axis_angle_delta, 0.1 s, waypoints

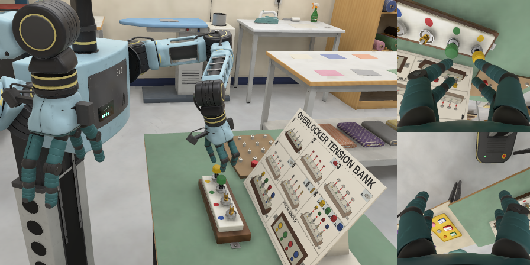R 260 -398 348, 0 0 -100, 0 100 0, 112, tips 19 -66 131, 19 66 131, -19 66 131, -19 -66 131. L 416 91 134, 20 18 -96, -68 73 -1, 35, tips 19 25 130, 19 -26 131, -19 -23 131, -19 23 131. Base. Camera 578 -807 660, -23 87 -44, 96 28 5

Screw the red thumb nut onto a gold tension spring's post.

right position: 0.0 0.1 0.0; rotation: -0.83 -0.56 -0.02 0.1
left position: -4.9 6.0 -1.0; rotation: 0.00 0.00 1.00 44.0; gripper: 3.5; thumb: 0.0 0.0 0.1; index: 0.0 0.0 0.0; middle: 0.0 -0.1 0.1; ring: 0.0 0.1 0.0
base: 0.0 0.0 0.0
